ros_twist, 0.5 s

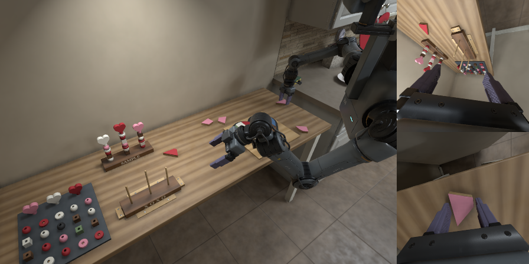R 276 -589 27, 0 0 -100, -70 71 0, 55. L 578 332 298, 70 11 -71, -27 95 -12, 94. Base. Camera 455 923 903, 23 -74 -64, -96 -29 -1

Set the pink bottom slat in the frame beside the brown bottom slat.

right_twist: {linear: {x: 0.000, y: 0.000, z: 0.024}, angular: {x: 0.00, y: 0.00, z: 0.00}}
right_gripper: {position: 0.038}
left_twist: {linear: {x: 0.000, y: 0.000, z: 0.000}, angular: {x: 0.00, y: 0.00, z: 0.00}}
left_gripper: {position: 0.094}
cmd_vel: {linear: {x: 0.000, y: 0.000}, angular: {z: 0.000}}
